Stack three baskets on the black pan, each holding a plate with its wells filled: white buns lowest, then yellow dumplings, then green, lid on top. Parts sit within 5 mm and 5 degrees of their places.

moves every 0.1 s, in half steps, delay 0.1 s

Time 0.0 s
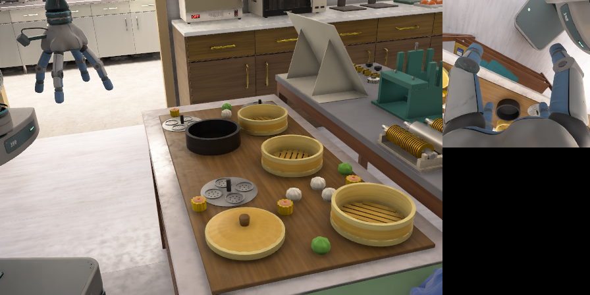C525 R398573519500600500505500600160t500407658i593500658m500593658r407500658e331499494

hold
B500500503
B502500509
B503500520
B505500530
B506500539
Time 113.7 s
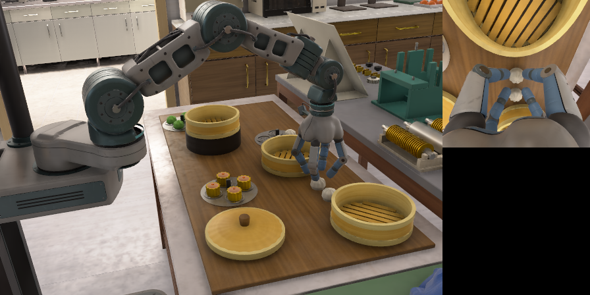C525 R556632497500600500590500456040t500471657i529500657m500530657r471500657e496533475

hold
R500514500t500497500i503500500m500502500r497500500
R500530500
R500540500m500502500
R498536501i501500500
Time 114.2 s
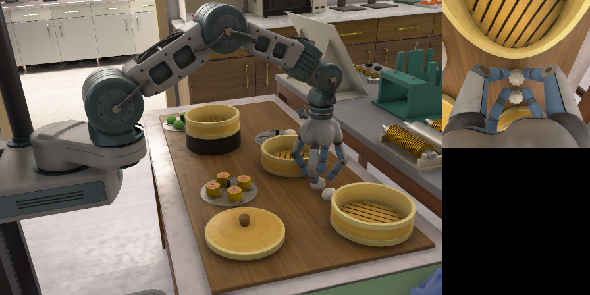C525 R556635498500600500590500455043t500468657i531500657m500531657r469500657e497535476

R500522500
R500508500
hold
hold
Rt500511500i488500500m500488500r511500500
hold
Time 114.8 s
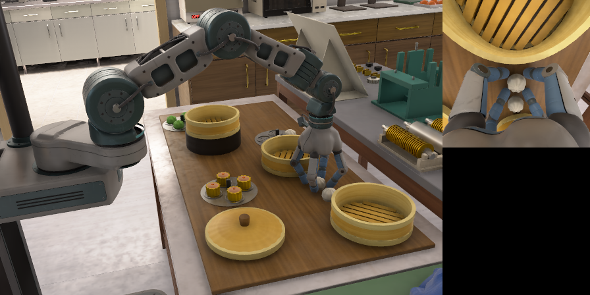C525 R556640498500600500590500455045t500468657i532500658m500532657r468500657e498537477

Rt500512500i488500500m500488500r511500500
Rt500501499i497500498m500497498r501500499
Rt500504497i493500495m500493495r506500496
Ri491500495m500492495r508500496
R500494500i492500496
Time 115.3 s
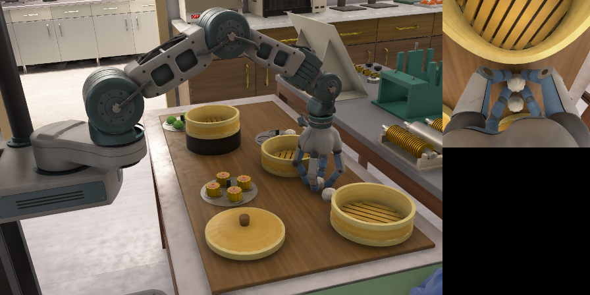C525 R556640498500600500590500455033t500474658i526500658m500526658r473500658e498537477

R500480500r507500497
R498456504
R495428512
R491418528
R483432550500498500500
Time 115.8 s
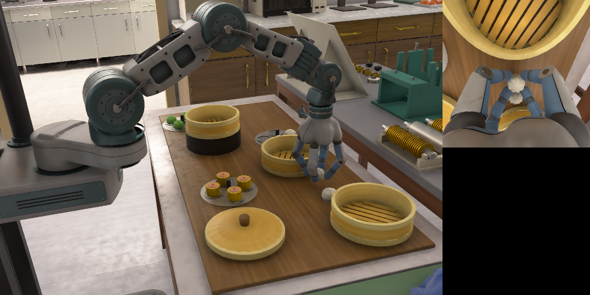C525 R555631499500600500589500455032t500475657i525500657m500525657r474500657e495532476

R477456571e481484532
R468480588e486498543
R465496599
R464502605500498500500
R466500604
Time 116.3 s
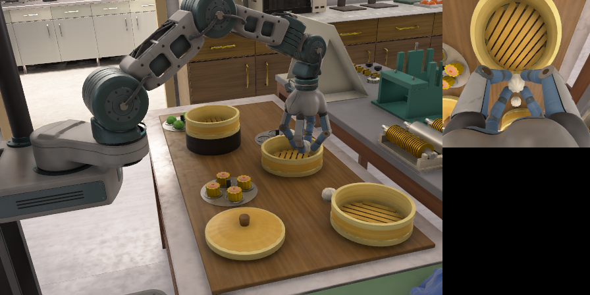C525 R549621518500600500590500456031t500475657i525500657m500525657r475500657e490528485

R465500602
R465500602501498502500
R463500603
R464502600
R465504599e490524562
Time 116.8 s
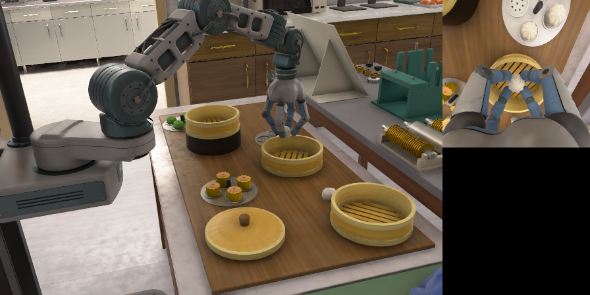C525 R539621545500600500591500458031t500475657i525500657m500525657r475500657e488530502

R467516598502498499500
R467534591
R471544582
R477546571
R481544555
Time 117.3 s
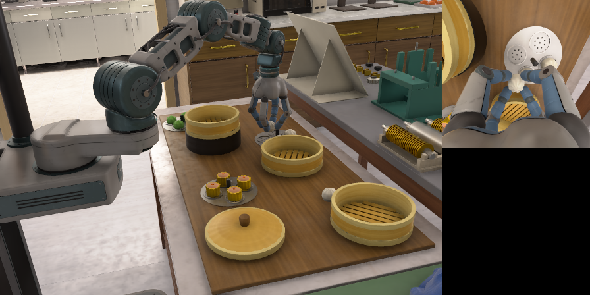C525 R530627570500600500591500458031t500475657i525500657m500525657r475500657e485537519

R486544536
R494540517
R499532505500498500500
R500520500
R500508500
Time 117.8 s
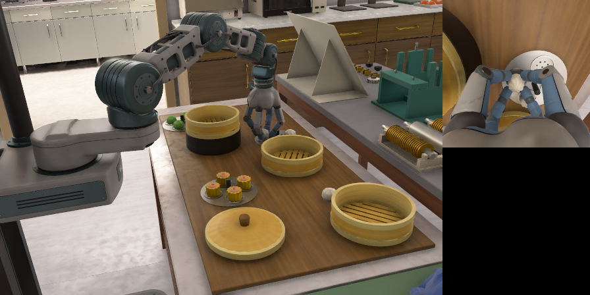C525 R527638579499600500591500459031t500475657i525500657m500525657r475500657e485545527

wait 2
Rt500502499i497500499m500497499r503500499
Rt500501500i501500500m500501500r499500500
Rt500498500i502500500m500502500r498500500
Rt500497500i503500500m500503500r497500500
hold
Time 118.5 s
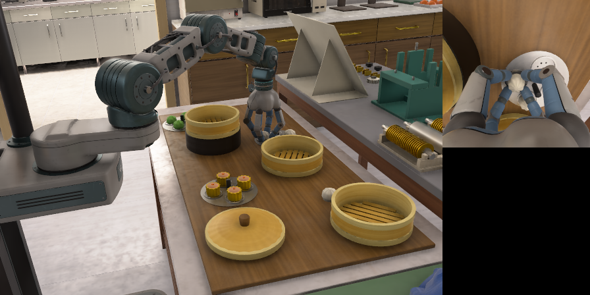C525 R527639579500600500591500459033t500474657i527500657m500527657r473500657e485546528

hold
R500488500t500499500i501500500m500501500
R500468500t500499500i501500500m500501500
R505452488m500501500r499500500
R510446466499500498500i501500500e498468469
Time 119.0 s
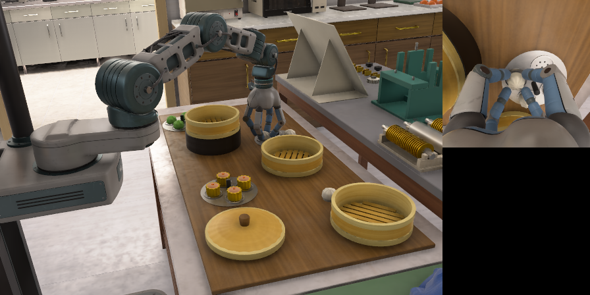C525 R527637579500600500591500459038t500471657i529500657m500529657r471500657e485544527

R520446442499498498500e501464451
R527452419497496499500e504462440
R532464407497496499500
R535478401497496499500
R535488398497496499500
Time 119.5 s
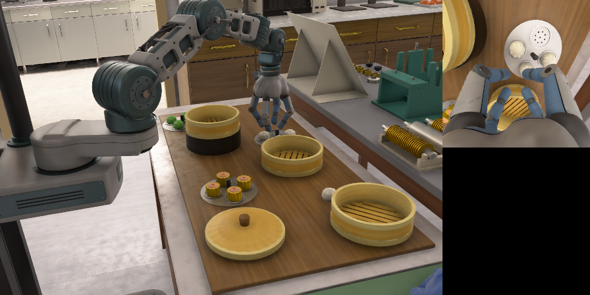C525 R533624563501600499592498461040t500471657i530500657m500529657r470500657e485534514

R534494396497494499500
R533498397497494499500
R534498396497496499500
R535500398496496498500e508496442
R535500398496496498500
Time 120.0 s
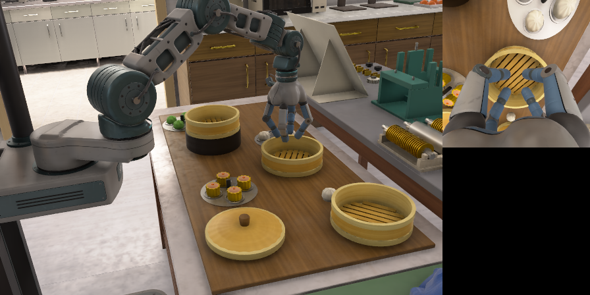C525 R542622535502600498594497465040t500471657i530500657m500529657r470500657e488528497

R533500397497494499500
R534498396497496499500
R535504398497496499500
R535516401496496498500
R534528404498496497500
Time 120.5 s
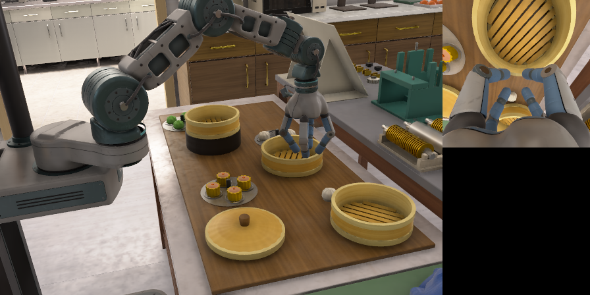C525 R551622508504600495595495470040t500471657i530500657m500529657r470500657e490527482

R532536407499496498500
R528536417497496499500
R523532433
R514520457499498498500e509520476
R507508480
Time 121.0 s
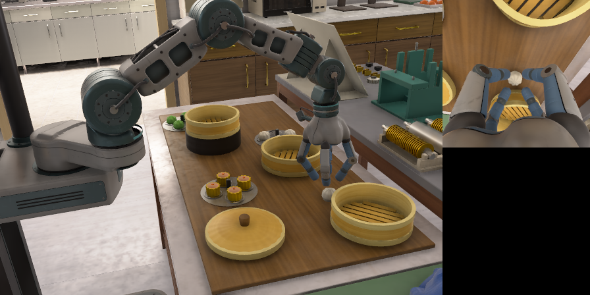C525 R559630485505600494596493473040t500471657i530500657m500529657r470500657e495531472

R501500497
hold
hold
R500516500t500497500i502500500m500503500r498500500
R500532500
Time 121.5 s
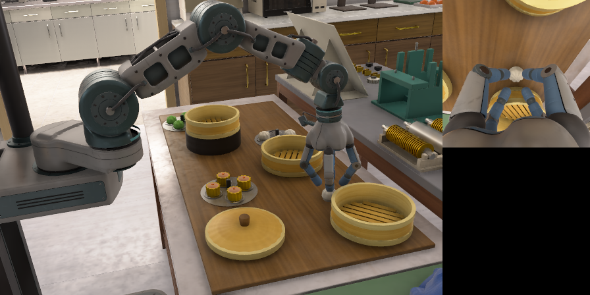C525 R560631483506600494596493474040t500471657i530500657m500529657r470500657e495533470

R498542501i502500500
R500538500
R498522501
R500508500
hold
